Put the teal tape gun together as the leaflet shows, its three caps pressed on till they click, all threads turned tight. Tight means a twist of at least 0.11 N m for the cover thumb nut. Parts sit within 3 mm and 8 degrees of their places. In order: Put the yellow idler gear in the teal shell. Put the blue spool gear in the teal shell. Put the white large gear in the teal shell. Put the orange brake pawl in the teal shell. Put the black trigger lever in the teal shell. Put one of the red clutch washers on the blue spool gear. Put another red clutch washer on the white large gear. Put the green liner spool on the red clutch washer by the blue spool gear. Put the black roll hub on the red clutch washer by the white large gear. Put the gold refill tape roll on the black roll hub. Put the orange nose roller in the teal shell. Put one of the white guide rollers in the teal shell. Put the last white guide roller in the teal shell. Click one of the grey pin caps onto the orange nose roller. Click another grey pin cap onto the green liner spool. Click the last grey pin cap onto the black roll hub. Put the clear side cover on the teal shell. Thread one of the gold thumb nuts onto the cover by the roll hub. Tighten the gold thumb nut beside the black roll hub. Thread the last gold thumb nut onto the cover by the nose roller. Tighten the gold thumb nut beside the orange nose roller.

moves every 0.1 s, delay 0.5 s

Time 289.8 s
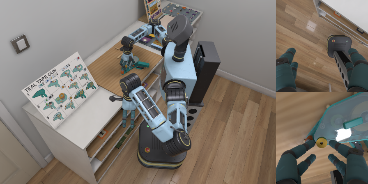C548 R491749538500600500566500575030t518477631i519523632m481523631r481478631e542694595 L498698390500600500504500600111t519566631i519434631m481434631r481566631e547679344

R495499510500428500500
R493500508500428500500
R492501506500429500500
R491502504500428500500
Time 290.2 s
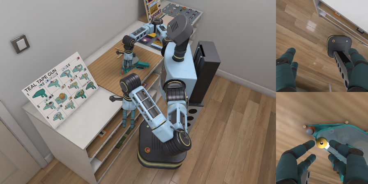C548 R492749541500600500489500599030t518477631i519523632m481523631r481478631e546693596 L498699390500600500504500600111t519566631i519434631m481434631r481566631e547679344

R490502503500428500500
R491502501500432500500
R494502500500452500500
R497501499500474501500
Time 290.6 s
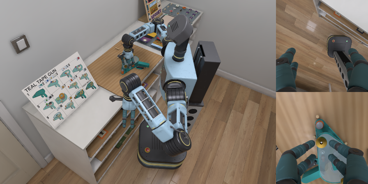C548 R490749544501600500419500558030t518477631i519523632m481523631r481478631e546693596 L498698390500600500504500600111t519566631i519434631m481434631r481566631e547679344

hold
hold
hold
hold
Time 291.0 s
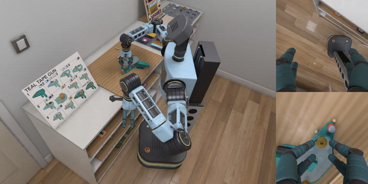C548 R487750545501600500402501482030t518477631i519523632m481523631r481478631e544694595 L498698390500600500504500600111t519566631i519434631m481434631r481566631e547679344

Rt500505500i500494499m500495500r500505500
hold
Rt500505500i500494500
Rt500500499i500495500m500495500r500505500
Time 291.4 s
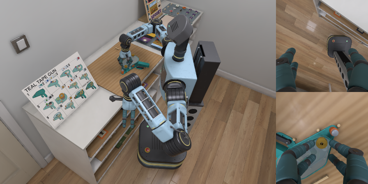C548 R486750545500600500405500468030t518477631i519523632m481523631r481477631e544694595 L498698390500600500504500600111t519566631i519434631m481434631r481566631e547679344

Rt500503499i500497499m500497499r500503499
Rt500506498i500492497m500493498r500507498
Rt500510497i500488495m500490496r500510496
Ri500488495
Rt500510497i500487495m500493497r500507497
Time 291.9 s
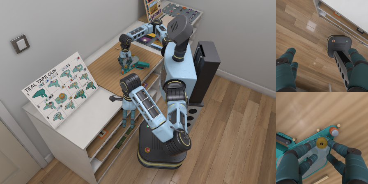C548 R486750545500600500405500468022t518481631i519519632m481517631r481483631e544694595 L498698390500600500504500600111t519566631i519434631m481434631r481566631e547679344

hold
R503499501500513500500
R507499501500535500500e503495501
R510499501500556500500
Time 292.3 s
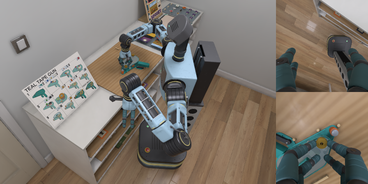C548 R486750545500600500405500468019t518482631i519517631m481508628r481492628e544694595 L498698390500600500504500600111t519566631i519434631m481434631r481566631e547679344

R512499499500568500500
R512499497500573500500
R511499495500574500500
R510500493500574500500
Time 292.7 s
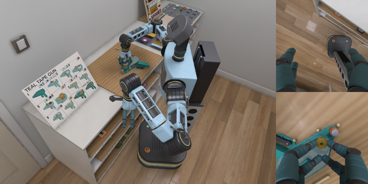C548 R487750545500600500402500482019t518483631i519517631m481507627r481493627e544694595 L498698390500600500504500600111t519566631i519434631m481434631r481566631e547679344

R508500491500574500500
R506499489500574500500
R504499488500575500500
R501500488500575500500
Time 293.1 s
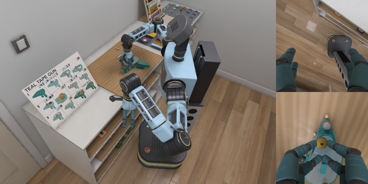C548 R490750544500600500419500558019t518483631i519518631m481507627r481493627e546693596 L498698390500600500504500600111t519566631i519434631m481434631r481566631e547679344

R499500489500574501500e490502497
R496499490500574501500e489500497
R494499491500574501500
R492500493500574500500
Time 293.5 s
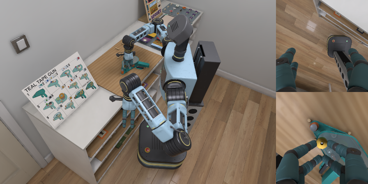C548 R492750541501600500491500600019t518483631i519518631m481507627r481493627e545694596 L498698390500600500504500600111t519566631i519434631m481434631r481566631e547679344

R491500495500574500500
R490500497500574500500
R490499499500574500500
R490499502500575500500
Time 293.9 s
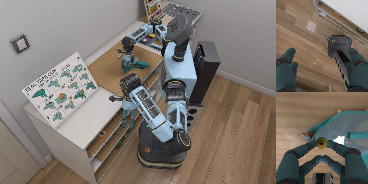C548 R491750537500600500570500572019t518483631i519518631m481507627r481493627e542694594 L498699390500600500504500600111t519566631i519434631m481434631r481566631e547679344

R490500504500575500500
R491500507500574500500e498499499
R493500509501574500500e499496500
R495499510501574500500e501496501
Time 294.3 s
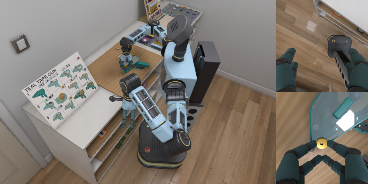C548 R487750536500600500600500494019t518483631i519517631m481507627r481493627e538696593 L498699390500600500504500600111t519566631i519434631m481434631r481566631e547679344

R497500511501574500500
R499499511500569501500
R501499510500559501500
R502499507500543501500t500504499i500493498m500499500r500501500
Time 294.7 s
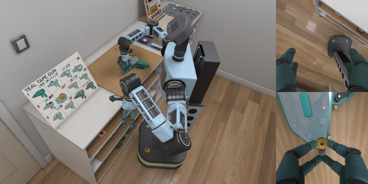C548 R484750538501600500560499420019t518483631i519518631m481507627r481493627e537696593 L498698390500600500504500600111t519566631i519434631m481434631r481566631e547679344

R502499504500524500500t500499500i500499500m500499500r500499500
Rt500498500i500502500m500502500r500498500
R501499500500503500500t500496500i500504500m500504500r500496500
Rm500505500r500496500
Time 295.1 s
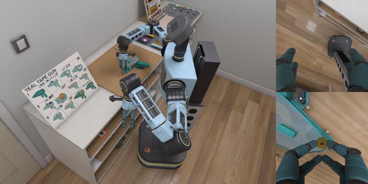C548 R483750541500600500484500401019t518483631i519518631m481507627r481493627e539695593 L498698390500600500504500600111t519566631i519434631m481434631r481566631e547679344

Rm500505501r500495501
Rm500508502r500492502
Rm500509503r500491503
Rm500508503r500492503
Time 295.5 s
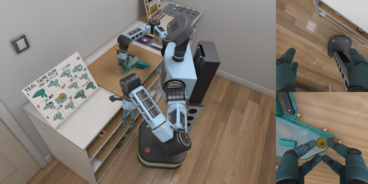C548 R483750542500600500464500407024t518480631i519520631m481508627r481491627e540695594 L498699390500600500504500600111t519566631i519434631m481434631r481566631e547679344

R501499500t500499500
R500498498500488500500m500503501r500497501
R500497495500466500500m500502500
R500496492500445500500
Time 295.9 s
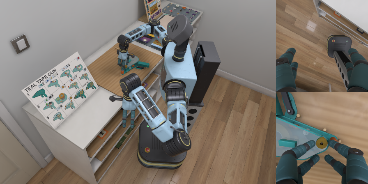C548 R483750542500600500463500407028t518478631i519522631m481516629r481483629e540695594 L498699390500600500504500600111t519566631i519434631m481434631r481566631e547679344

R502497490500434500500r500499500
R504498489500430500500m500501500
R506500490500429500500
R508500491500429500500
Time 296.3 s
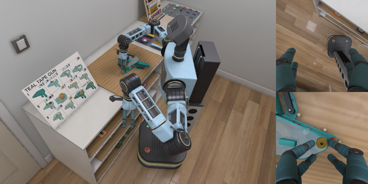C548 R483750541500600500476500403029t518477631i519522631m481521631r481479631e539695594 L498698390500600500504500600111t519566631i519434631m481434631r481566631e547679344

R509500493500429500500e499496500
R511500495500429500500
R512499497500429500500
R512499499500429500500
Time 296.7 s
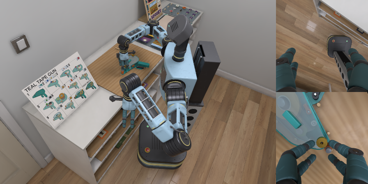C548 R484749538500600500552500414029t518477631i519522631m481522631r481478631e537696593 L498699390500600500504500600111t519566631i519434631m481434631r481566631e547679344

R512499502500429500500
R511500504500429500500
R511500506500429500500
R509500508500429500500
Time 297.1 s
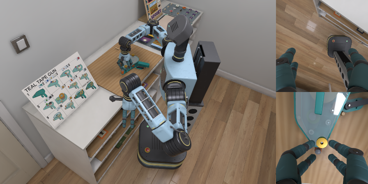C548 R487749536500600500598500480029t518477631i519522631m481522631r481478631e538695593 L498699390500600500504500600111t519566631i519434631m481434631r481566631e547679344

R507500509500429500500
R505499510500429500500
R503499511500429500500
R501500511500429500500
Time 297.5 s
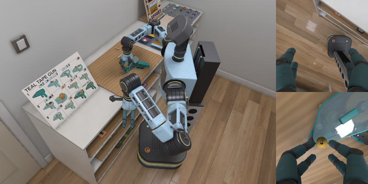C548 R490749537500600500581500559029t518477631i519522631m481522631r481478631e541695594 L498698390500600500504500600111t519566631i519434631m481434631r481566631e547679344

R499500512500429500500
R497500511500429500500e504495501
R494499510500429500500
R492500508500429500500
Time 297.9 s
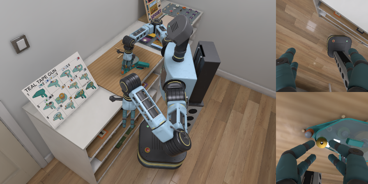C548 R492749540500600500512500599029t518477631i519522631m481522631r481478631e545694595 L498698390500600500504500600111t519566631i519434631m481434631r481566631e547679344

R491501506500429500500
R491502503500429500500
R490502502500429500500
R492502500500441500500
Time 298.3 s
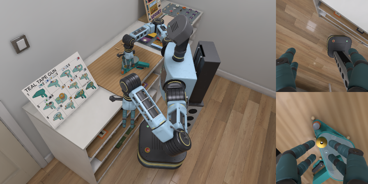C548 R491749544500600500435500576029t518477631i519522631m481522631r481478631e547693596 L498698390500600500504500600111t519566631i519434631m481434631r481566631e547679344

R495501500500463500500
hold
hold
hold
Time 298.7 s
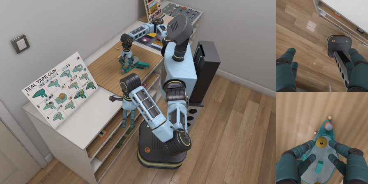C548 R488750545500600500400500504029t518477631i519522631m481523631r481478631e545693596 L498699390500600500504500600111t519566631i519434631m481434631r481566631e547679344

hold
Rt500505500i500495500m500496500r500505500
hold
Rt500505500i500495500m500496500r500505500
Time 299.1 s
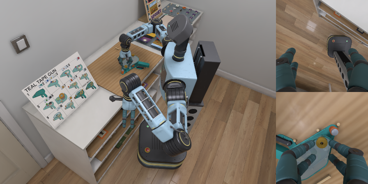C548 R486750545501600500404500472029t518477631i519522631m481523631r481478631e544694595 L498699390500600500504500600111t519566631i519434631m481434631r481566631e547679344

Rt501500500i500495500m500496500r500505500
R501500500i500500499m500496500r500505500
Ri500500499m500496500r500505500
Rm500496500r500505500
Rt499500500m500496500r500505500
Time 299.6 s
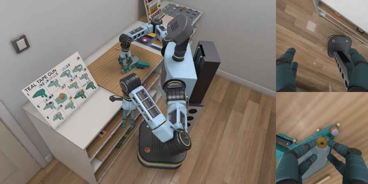C548 R486750545501600500404500472022t518481631i519519631m481519631r481482631e544694595 L498698390500600500504500600111t519566631i519434631m481434631r481566631e547679344

Rm500496500r500505500
Rm500496500r500505500
Rm500496500r500505500
Rm500496500r500504500
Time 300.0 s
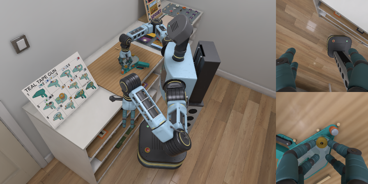C548 R486750545500600500404500472023t519480631i519519631m481515631r481488631e544694595 L498698390500600500504500600111t519566631i519434631m481434631r481566631e547679344

Rm500496500
Rm500495500
Rt500505498i500493498m500493497r500507496
Rt500516494i500478491m500479488r500522487
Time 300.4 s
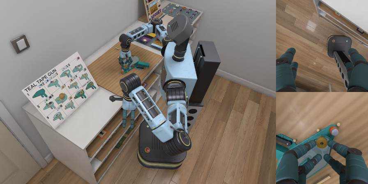C548 R486750545501600500404500472023t518480631i519519631m481510631r481493631e544694595 L498698390500600500504500600111t519566631i519434631m481434631r481566631e547679344

Rt500520491i500471486m500473482r500529481
hold
Rt500515494i500476489m500477486r500524485
Rt501510497i500483493m500484491r500518490
hold
Rm500483491
R502499500500504500500t500511496
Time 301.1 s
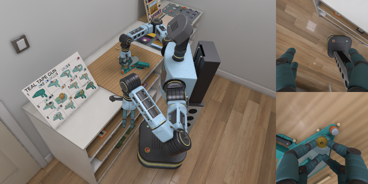C548 R486750545500600500404500472017t518483630i519517630m481506630r481496631e544694595 L498698390500600500504500600111t519566631i519434631m481434631r481566631e547679344

R505499500500524500500
R509499500500547500500
R512499499500564500500
R513499497500571500500t500514495i500479491m500479488r500522487
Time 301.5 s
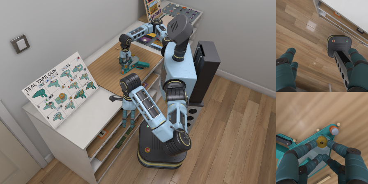C548 R486750545500600500404500472018t519483630i519517630m481507631r481496631e544694595 L498698390500600500504500600111t519566631i519434631m481434631r481566631e547679344

R512500494500574500500t500517493i500475488m500476485r500525484
R510500492500575500500t500519492i500472485m500472482r500529481
R508499490500575500500t500521490i500468482m500469478r500531477e497497500
R506499489500575500500t500523488i500465479m500467475r500534473
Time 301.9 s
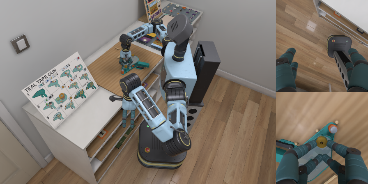C548 R488750545500600500400500504018t519483630i519517630m481507631r481496631e546694596 L498698390500600500504500600111t519566631i519434631m481434631r481566631e547679344

R503499488500575500500t500524488i500464478m500465474r500535472
R500499487500575500500i500464477m500465473
R497499488500575500500
R495499489500575500500
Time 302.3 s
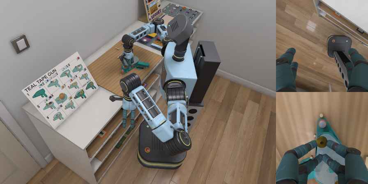C548 R492750543500600500437500578017t518483630i519516630m481506630r481497630e547693596 L498698390500600500504500600111t519566631i519434631m481434631r481566631e547679344

R492499491500575500500
R491500493501575500500
R489500495501575500500
R488500497500575501500
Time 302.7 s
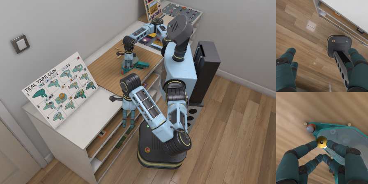C548 R493750539501600500519500598016t518484630i519516630m481506630r481497630e544694595 L498698390500600500504500600111t519566631i519434631m481434631r481566631e547679344

R488500500500575501500e492501497
R489500503500575501500e493498497
R490500506500575500500
R491500508500574500500
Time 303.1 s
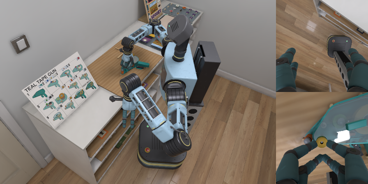C548 R490750536501600500587499549016t518484630i519516630m481506630r481497630e539696594 L498699390500600500504500600111t519566631i519434631m481434631r481566631e547679344

R493500510500569500500
R495500510500562500500
R497500510500553500500
R499500509500545500500
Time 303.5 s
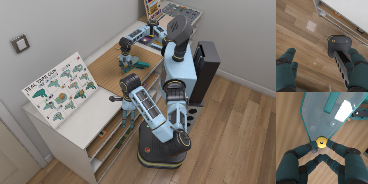C548 R486750535500600500594500465016t518484630i519516630m481506630r481497630e537696593 L498699390500600500504500600111t519566631i519434631m481434631r481566631e547679344

R501500507501535500500
R502500506501527500500
R502500504500517500500
hold
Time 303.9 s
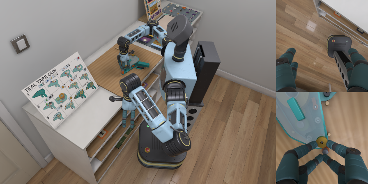C548 R483750538500600500542500409015t517484630i519516630m481506630r481497630e537696593 L498699390500600500504500600111t519566631i519434631m481434631r481566631e547679344

hold
hold
hold
R501499500
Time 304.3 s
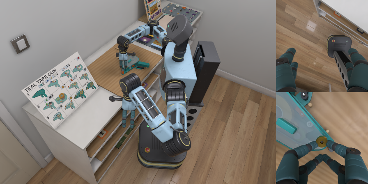C548 R482751540500600500503500400015t517484630i519516630m481506630r481497630e538696593 L498699390500600500504500600111t519566631i519434631m481434631r481566631e547679344

Rt502522489i499464477
Ri499464477
Ri498465477
Ri498465477
Ri498465477
Rm500466473r500534472
Rm500467473
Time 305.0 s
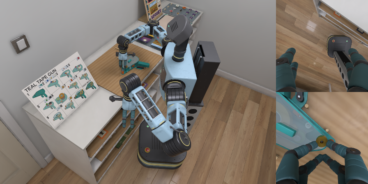C548 R482750540500600500499500400015t518485630i519515630m481506630r481497630e538696593 L498699390500600500504500600111t519566631i519434631m481434631r481566631e547679344

Rt501516493i500474486m500476483r500524482
R503499500t500505498i500492497m500495496r500506496
R504499500501500499500t500499500i500501500m500505500r500495500
Rt500497500i500503500m500507501r500493501
Rt500495500i500505500m500509501r500490501
Rt501491501i500508500m500515501r500481501
hold
Rt501499501i500502501m500508500r500490500
Rt500503500m500503500
R501496501t500503500
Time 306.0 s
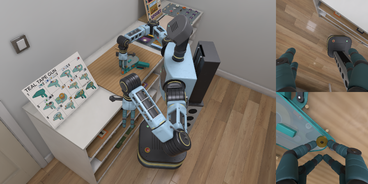C548 R483750540500600500498500400022t518481630i519519630m481512630r481492630e538696593 L498698390500600500504500600111t519566631i519434631m481434631r481566631e547679344

R502489501i500499500
R502479501499499501500m500499500
R503470500499498501500r500501500
R506461501500496500500
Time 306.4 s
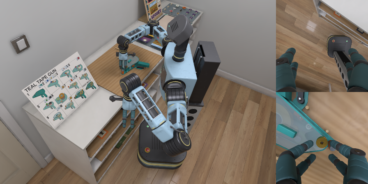C548 R483750540501600501499501400034t519475631i519525631m481524631r481476631e538696593 L498699390500600500504500600111t519566631i519434631m481434631r481566631e547679344

R511453503500493500500m500499500
R517452504500488500500
R524457506500483500500
R527468506500481499500
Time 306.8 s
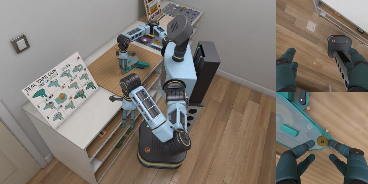C548 R483746541500600500499500400031t518477631i519524631m481524631r481476631e538695593 L498699390500600500504500600111t519566631i519434631m481434631r481566631e547679344

R527480506500481499500
R523491505500484499500
R517499504500488499500
R510502503500493499500
